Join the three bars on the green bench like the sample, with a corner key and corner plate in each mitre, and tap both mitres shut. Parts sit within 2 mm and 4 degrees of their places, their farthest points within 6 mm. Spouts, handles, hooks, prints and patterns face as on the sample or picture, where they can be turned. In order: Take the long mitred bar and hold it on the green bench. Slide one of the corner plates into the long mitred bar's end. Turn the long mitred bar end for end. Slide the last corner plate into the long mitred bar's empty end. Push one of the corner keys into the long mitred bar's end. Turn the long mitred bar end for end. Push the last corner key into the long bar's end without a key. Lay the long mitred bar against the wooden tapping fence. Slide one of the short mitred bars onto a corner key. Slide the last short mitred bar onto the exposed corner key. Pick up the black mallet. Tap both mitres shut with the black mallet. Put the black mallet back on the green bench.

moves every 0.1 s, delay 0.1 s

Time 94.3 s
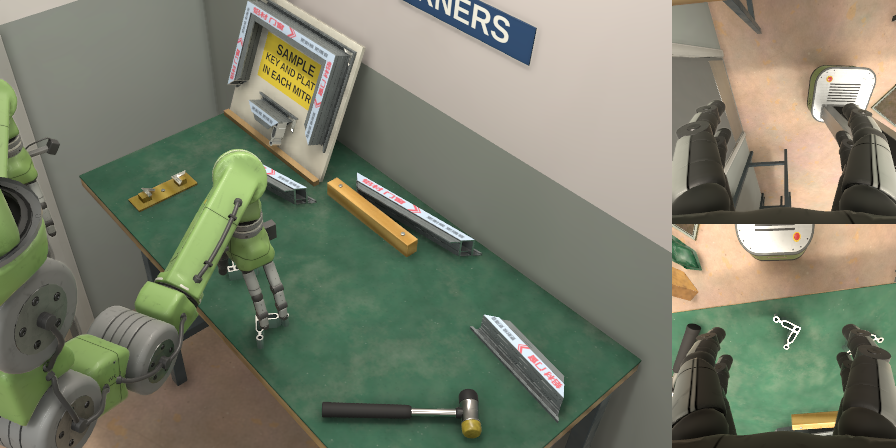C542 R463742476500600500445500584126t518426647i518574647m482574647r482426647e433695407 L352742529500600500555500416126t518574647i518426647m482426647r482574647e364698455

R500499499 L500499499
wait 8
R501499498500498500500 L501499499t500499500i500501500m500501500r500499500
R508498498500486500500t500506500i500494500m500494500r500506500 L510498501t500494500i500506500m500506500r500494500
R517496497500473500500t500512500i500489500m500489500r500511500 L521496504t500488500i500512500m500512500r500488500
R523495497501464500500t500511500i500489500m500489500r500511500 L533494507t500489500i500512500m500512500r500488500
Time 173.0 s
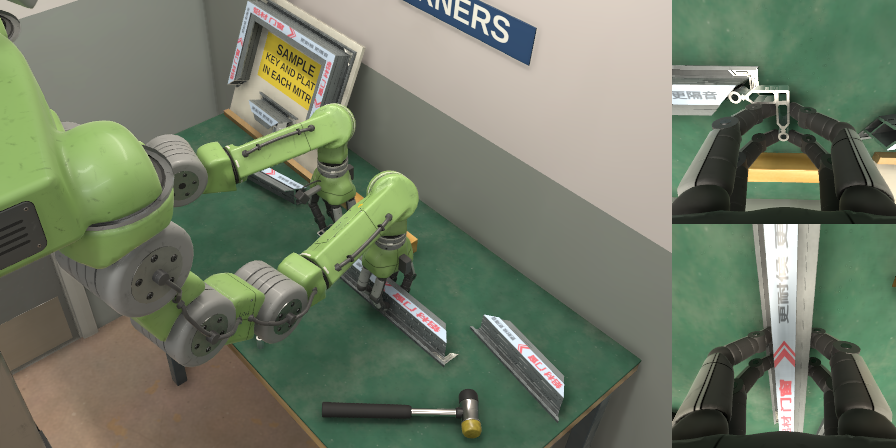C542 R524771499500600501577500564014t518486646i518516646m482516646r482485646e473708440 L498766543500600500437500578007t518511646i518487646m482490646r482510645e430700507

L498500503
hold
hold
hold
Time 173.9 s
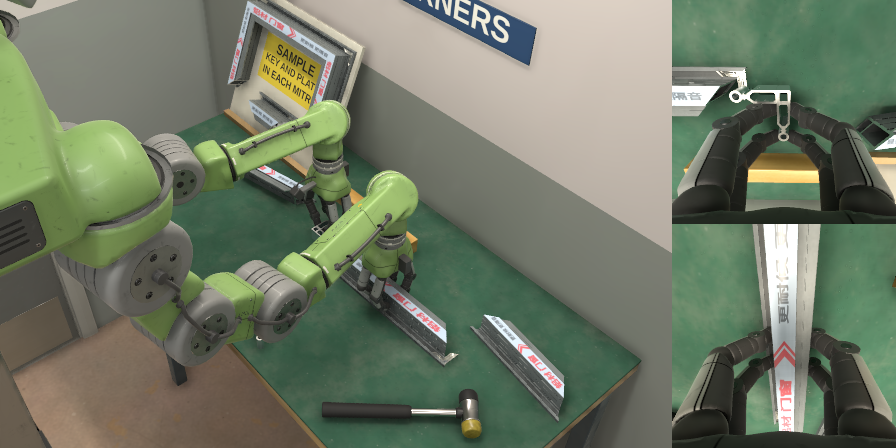C542 R524771499500600500577500564014t518486646i518516646m482516646r482485646e473708440 L496766545500600500437500578007t518511646i518488646m482490646r482510645e429700508

hold
hold
L501499497
L503499494
L503499495
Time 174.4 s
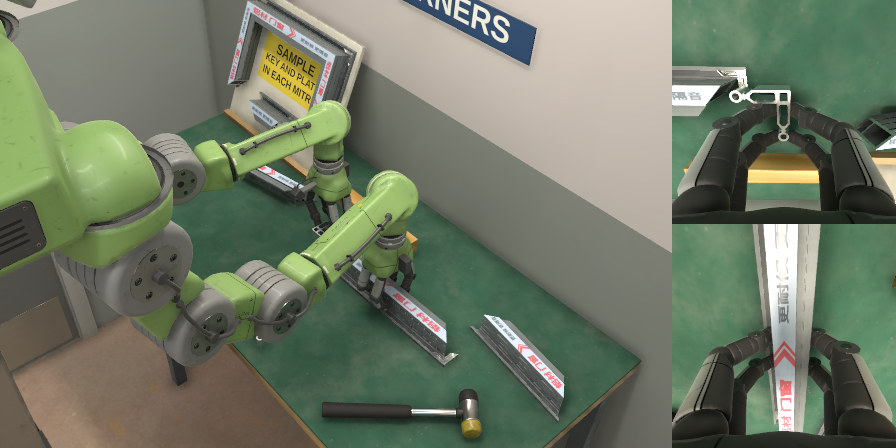C542 R524771499500600500577500564014t518486646i518516646m482516646r482485646e473708440 L497766545500600500437500578007t518511646i518488646m482490646r482510645e430700508

hold
hold
hold
L501501499
L502501497
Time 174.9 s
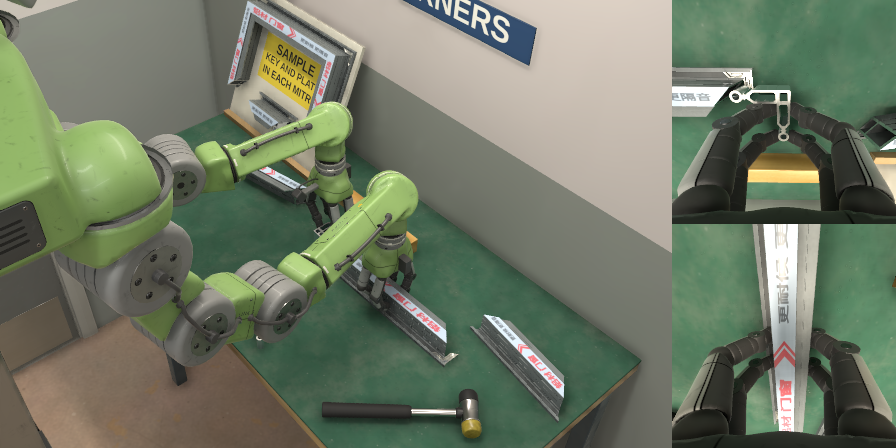C542 R524771499500600500577500564014t518486646i518516646m482516646r482485646e473708440 L497766544500600500437500578007t518511646i518488646m482490646r482510645e430700507

L503500496
L503500496
L503500495500499500500
L504500494500498500500
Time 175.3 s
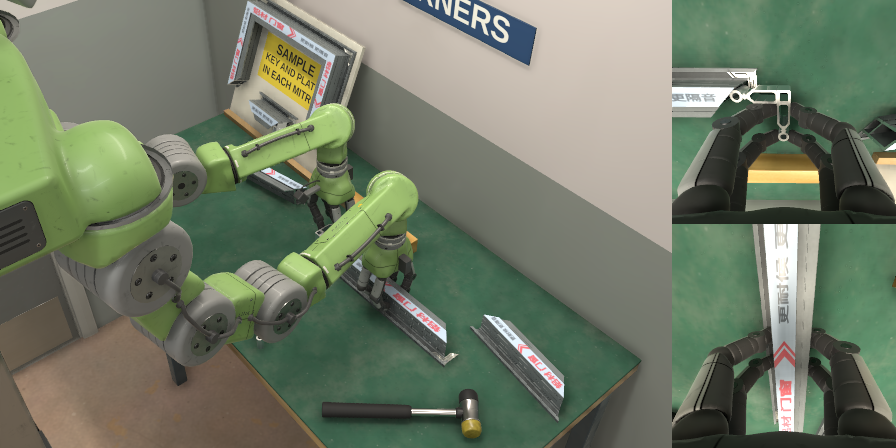C542 R524771499500600500577500564014t518486646i518516646m482516646r482485646e473708440 L498766543500600500437500578007t518511646i518488646m482490646r482510645e430700507

Li500538474m501534479r501467481
L503500496
hold
hold
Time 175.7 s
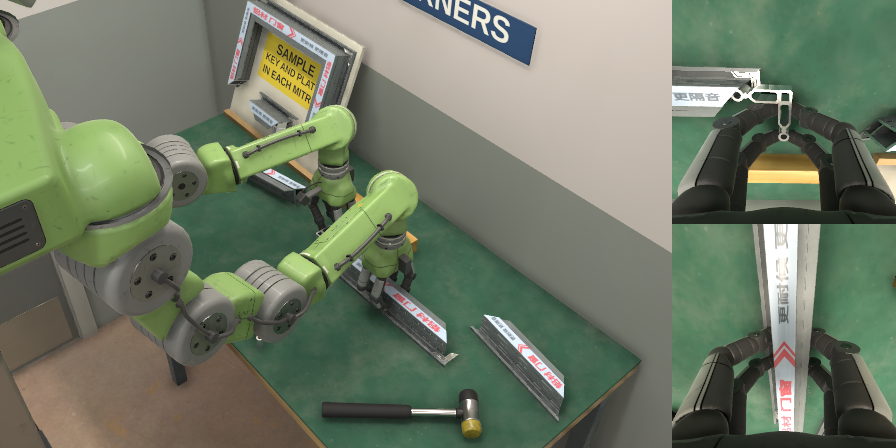C542 R524771499500600500577500564014t518486646i518516646m482516646r482485646e473708440 L499766542499600501436499577007t518512646i518489646m482490646r482511646e431700506

L504500494499499499500
L506500491
L507500490
L508500490500499500500
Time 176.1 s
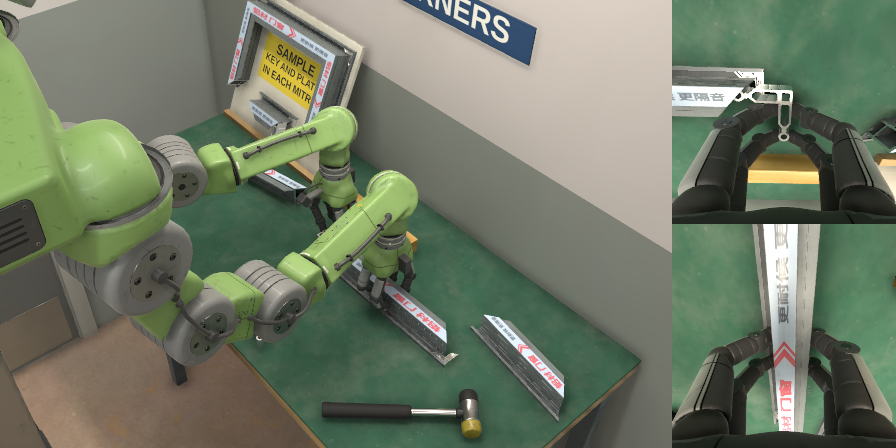C542 R524771499500600500577500564014t518485646i518516646m482516646r482485646e473708440 L500766541500600500436500577007t518512646i518489646m482490646r482511646e431700506

L508500489
L507500490
L505500493499499499500
L503500495
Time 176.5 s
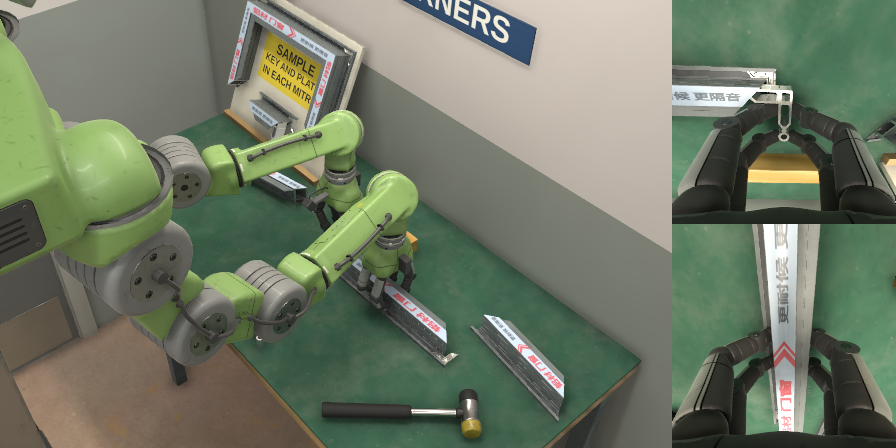C542 R524771499500600500577500564014t518485646i518516646m482516646r482485646e473708440 L502766538500600501435499576007t518512646i518489646m482490646r482511646e433699504

L501500496499499500500
hold
hold
L500500499t500479490i500529483m500526486r500474487
L499499501t500493497i500511495m500510496r500491496
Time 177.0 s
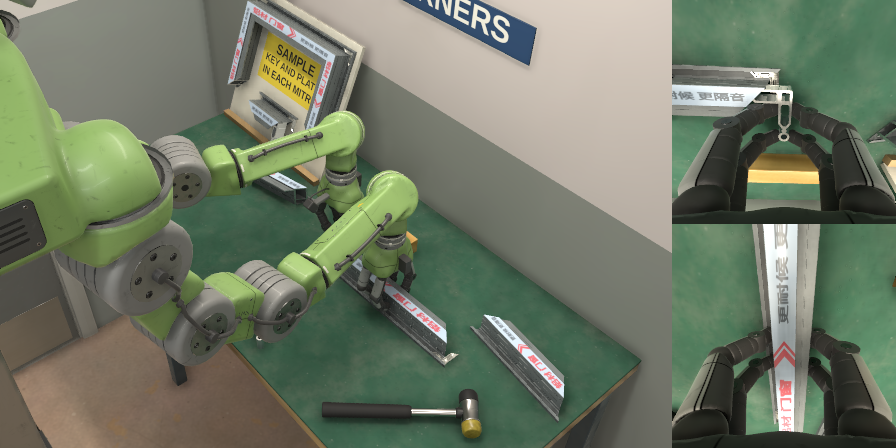C542 R524771499500600500577500564014t518485646i518516646m482516646r482485646e473708440 L502766537500600501435499576007t518512646i518489646m482490646r482511646e433699504

L499499501t500501500i500499500m500499500r500501500
L499500501t500502500r500501500
Lt500502500i500499500m500499500r500501500
L499499501t500502500i500499500m500499500r500502500
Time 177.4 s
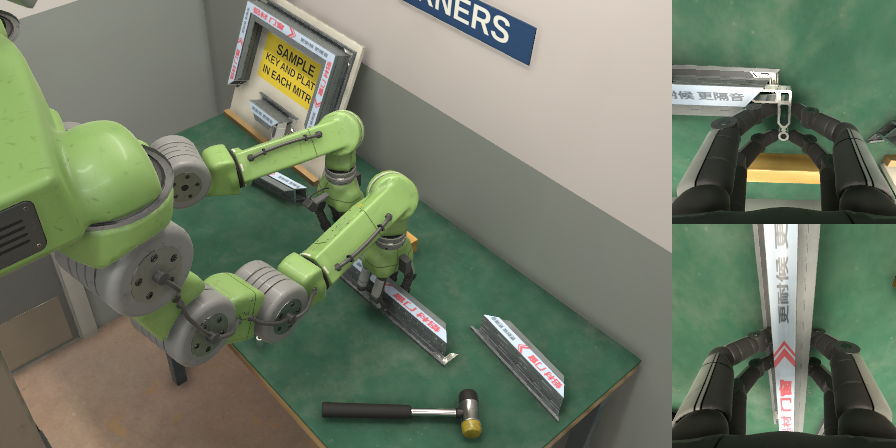C542 R524771499500600501577500564014t518486646i518516646m482516646r482485646e473708440 L502766538500600500435500576012t518514646i518486647m482487646r482512646e433699505

L498491502t500505500i500495499m500494499r500506500
L496483503500504500500t500509500i500490499m500488499r500510500
L491486503500518500500i500489499m500488499r500509500
L486494500500533500500i500494500m500493500
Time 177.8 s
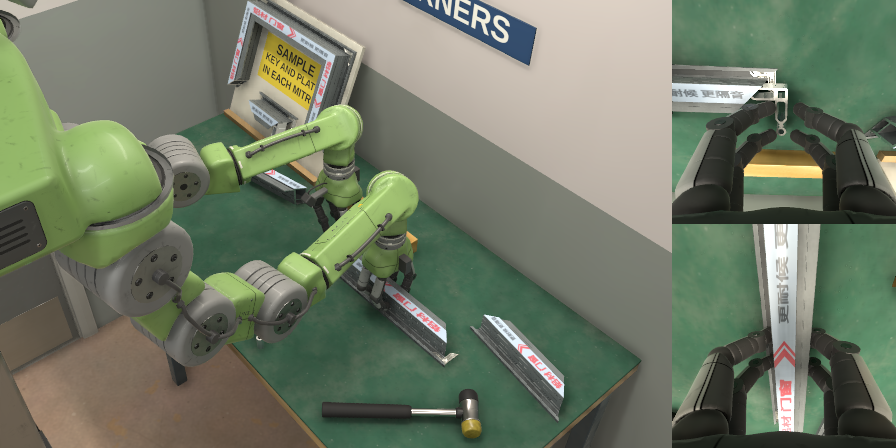C542 R524771499500600501577500564014t518486646i518516646m482516646r482485646e473708440 L501762538500600500436500577022t518519646i518481646m482482646r482517646e432699505

L484499498500541500500m500498501
L485500497500544501500i500501501m500501501
L485501497500544501500
L485500498500544500500r500501500
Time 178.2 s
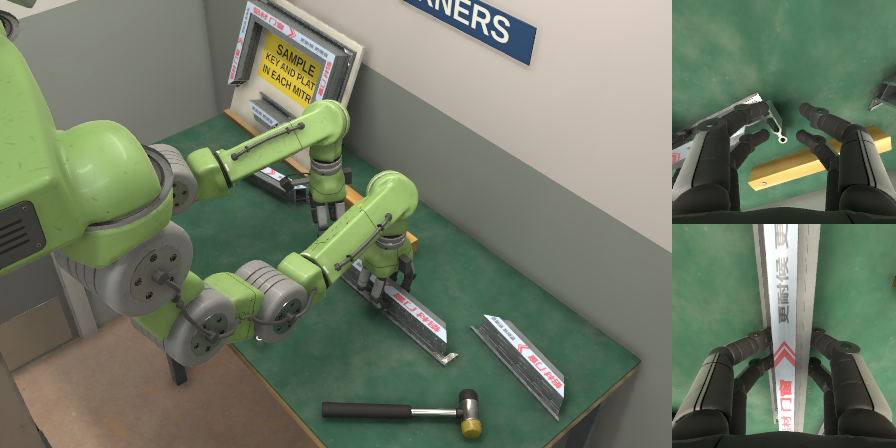C542 R524771499500600500577500564014t518486646i518516646m482516646r482485646e473708440 L494760538500600500495500600033t518524646i518475647m482475647r482523646e425704503

L484501498500544500500
L485501497500543501500
L486503497500541501500
L488506498500537500500
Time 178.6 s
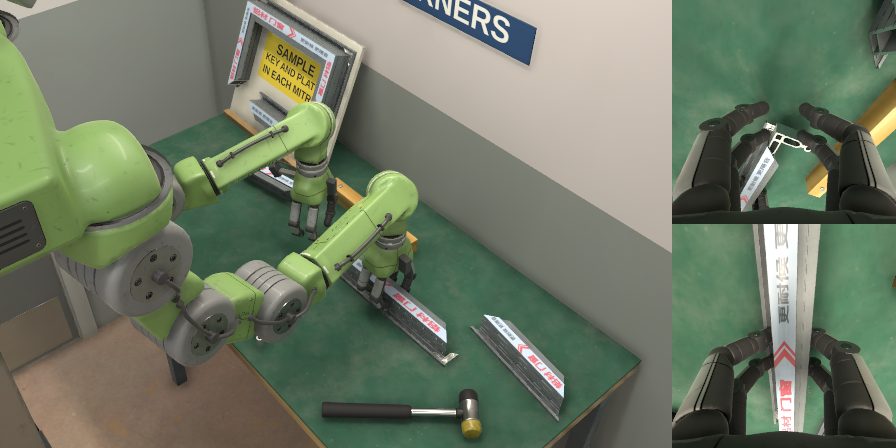C542 R524771499500600500577500564014t518486646i518516646m482516646r482486646e473708440 L488760537500600500550500587032t518524646i518476647m482476647r482524646e421708501

L493513498500523500500
L499518497
L504513495
L507507492500500500500
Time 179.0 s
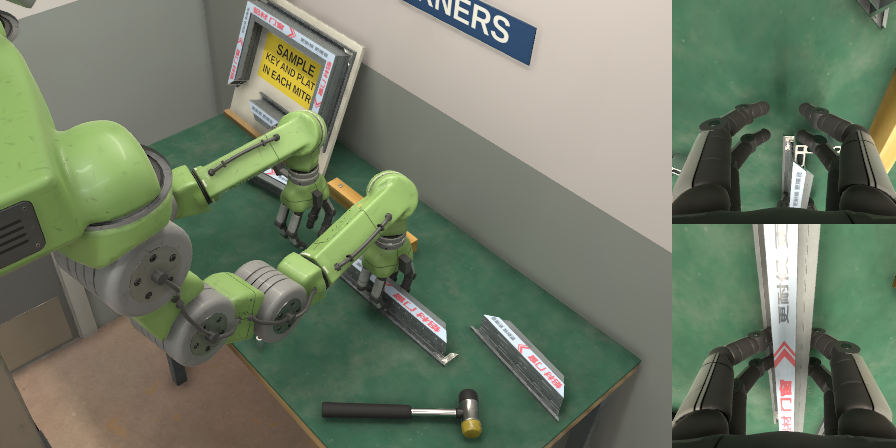C542 R524771499500600500577500564014t518486646i518516646m482516646r482485646e474708440 L485766535500600500577500564032t518524646i518476647m482476647r482524646e418711499

L508503490
L509501489
L510500488
L511500487
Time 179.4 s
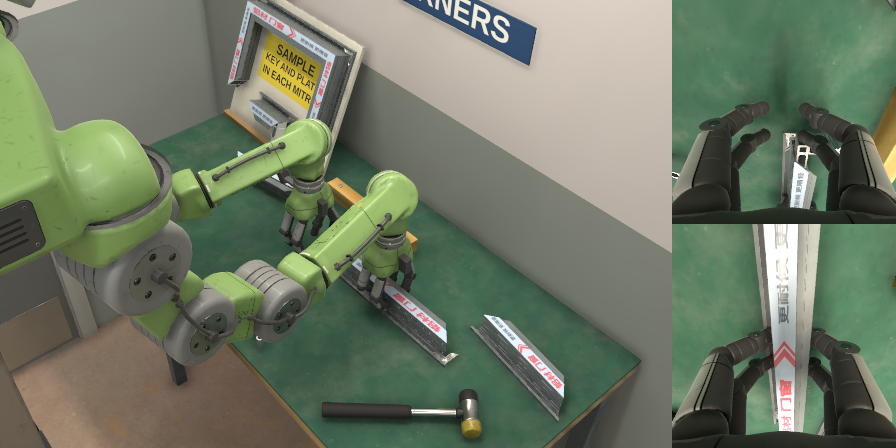C542 R524771499500600500577500564014t518486646i518516646m482516646r482485646e473708440 L488767533500600500577500564032t518524646i518476647m482476647r482525646e419711499

L511500487r500498501
L510500488
L506500491
L504500495r500498500
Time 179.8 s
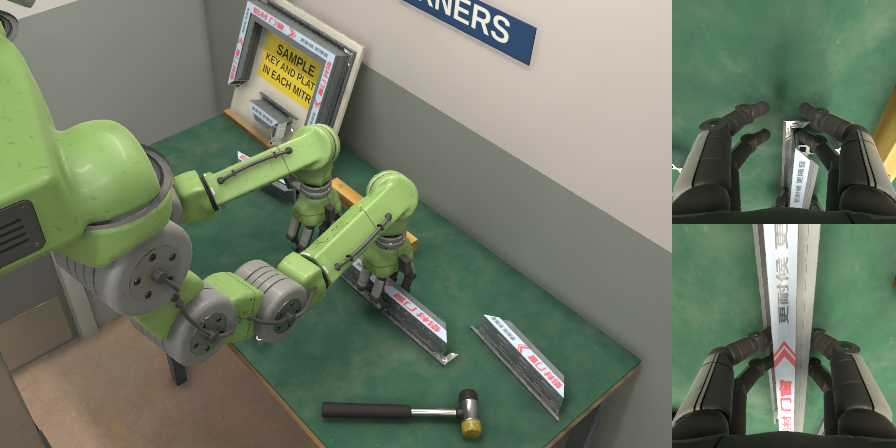C542 R524771499500600500577500564014t518486646i518516646m482516646r482485646e473708440 L491767529500600501576500565032t518524646i518476647m482476647r482525647e421710498

hold
hold
L499497502
L497493507r500498499
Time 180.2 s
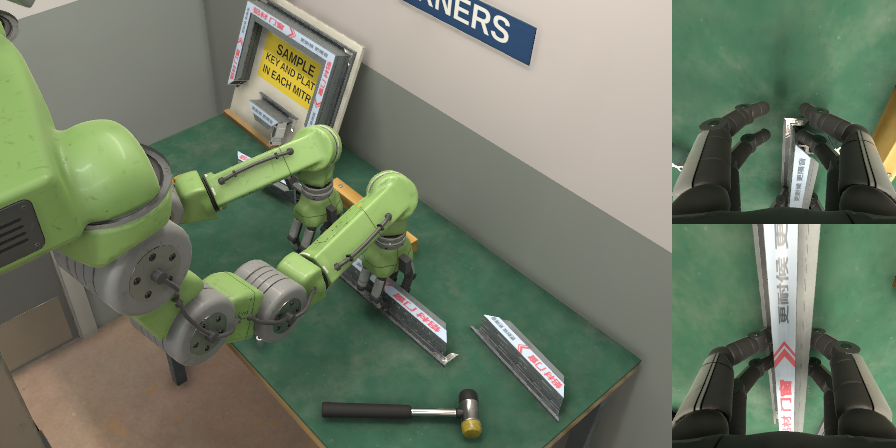C542 R524771499500600500577500564014t518486646i518516646m482516646r482485646e474708440 L491767528500600500576500565032t518524646i518476647m482476647r482524647e421710497

L500482510
L504474509r500500499
L506475508r500501500
L505481505
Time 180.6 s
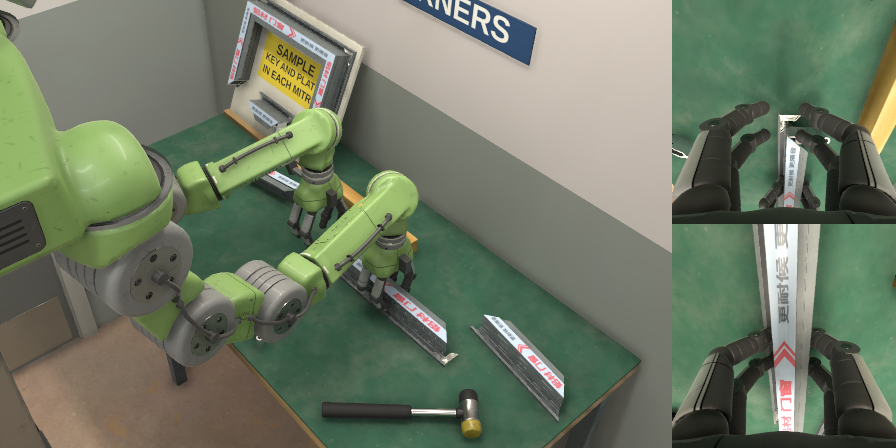C542 R524771499500600501577500564014t518486646i518516646m482516646r482486646e474708440 L492758532501600500577499564032t518524646i518476647m482476647r482523646e423707500

L503490503
L501497501
Lr500501500
hold
L499500498500498500500
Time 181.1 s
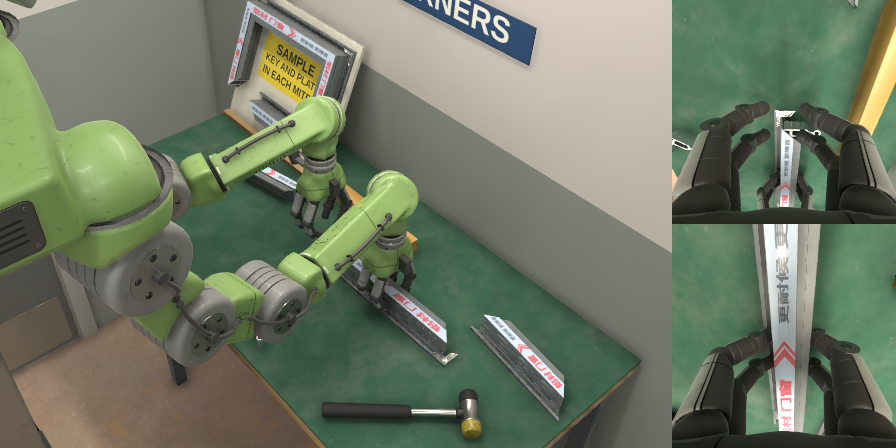C542 R524771499500600501577500564014t518486646i518516646m482516646r482485646e473708440 L493755533500600500577500564032t518524646i518476647m482476647r482523646e424705501

L495501489500486500500
R499507498 L490501478500472500500
R499498498 L485502470500462500500
R499487498 L482502466500456500500
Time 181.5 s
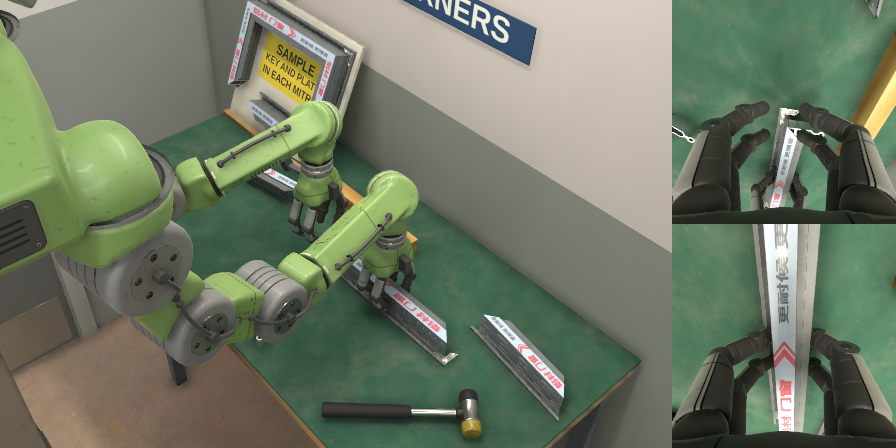C542 R524771499500600500577500564014t518486646i518516646m482516646r482486646e473708440 L490755527501600501556499583032t518524646i518476647m482476647r482524646e419707496

R500471498 L482501464499454500500
R502460495 L481500463499453500500
R510466483 L480500462500453501500
R519478471 L480501463500453501500
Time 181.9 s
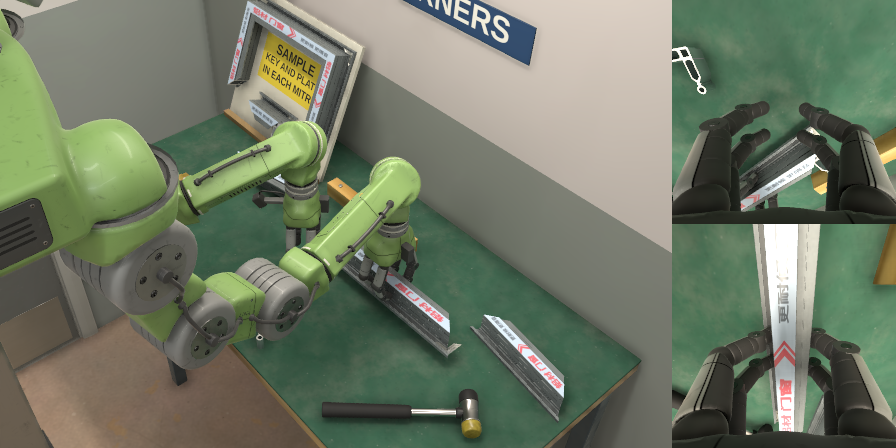C542 R524761498500600500577500564014t518486646i518516646m482516646r482486646e473707440 L484756514501600500500500600032t518524646i518476647m482476647r482524646e411708490

R523490466 L481502463499453500500
R523497467 L482502464499453500500
R518500474 L482502464499454500500e480499490
R512499483 L481502464499453500500
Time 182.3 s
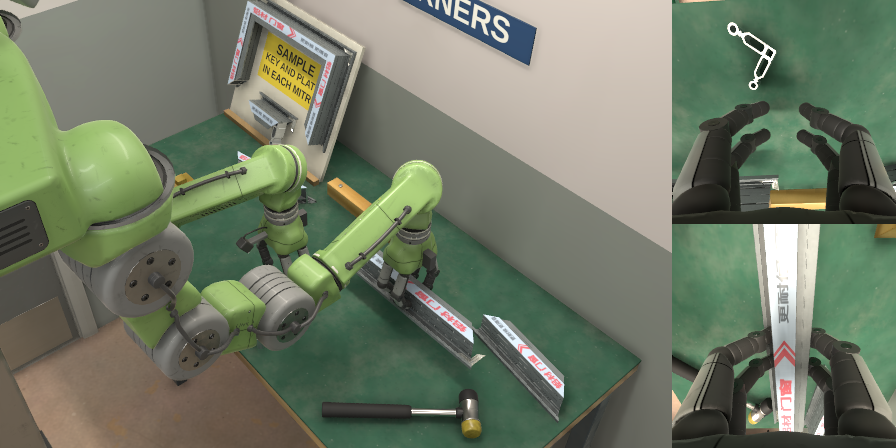C542 R533756485499600500577500564014t518486646i518516646m482516646r482486646e476706434 L476756498500600501436500577032t518524646i518476647m482476647r482524646e400707483

R505498492 L480502465499453500500
R500498497 L481501466499455500500
L484501471499462500500
L488501478499471501500
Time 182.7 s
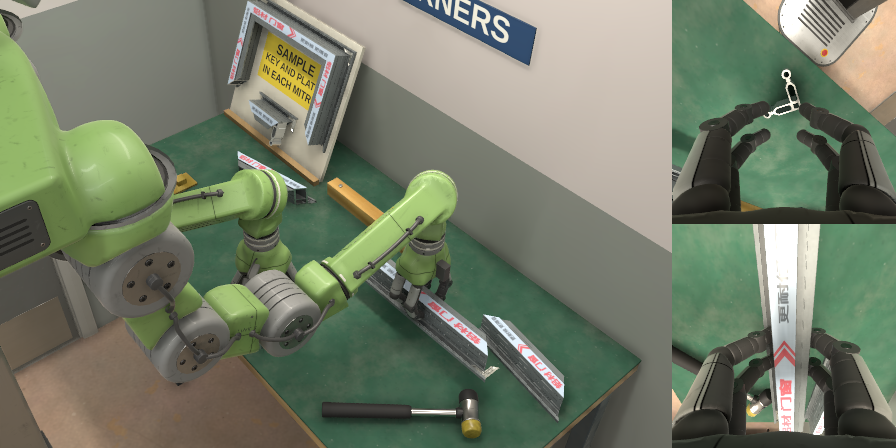C542 R537756480499600500577500564014t518486646i518516646m482516646r482486646e478706432 L467757481500600500401500512032t518524646i518476647m482476647r482524646e389704479

L493501487499483501500
hold
hold
hold
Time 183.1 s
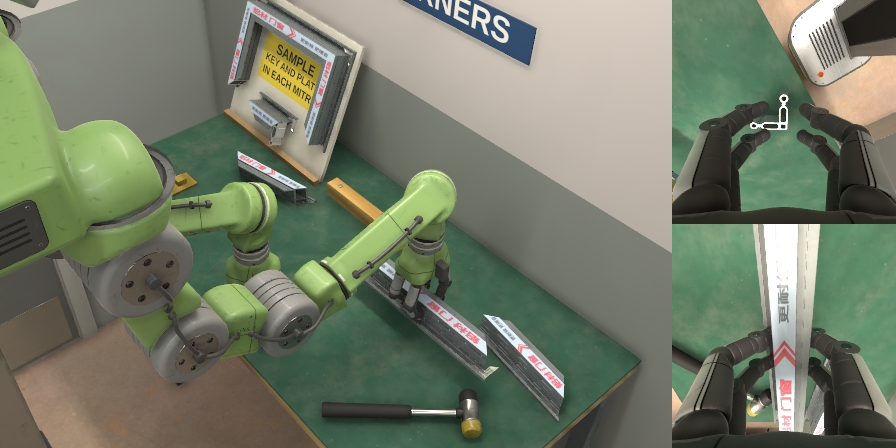C542 R537756480500600500577500564014t518486646i518516646m482516646r482486646e478706432 L465758477499600500400499491032t518524646i518476647m482476647r482524646e388703479

hold
hold
L498499499
R498499501 L498499499
hold
